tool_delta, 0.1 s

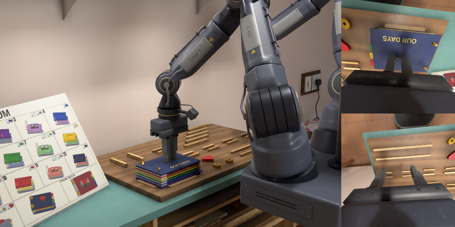R 299 360 1554, 0 100 0, -72 0 -70, 63. L -10 444 1280, 0 100 -1, -72 -1 -70, 16. Base. Camera 519, 0 24 97, 100 2 0

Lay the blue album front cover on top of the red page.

R500500500 L501498494500500500500 B500500500
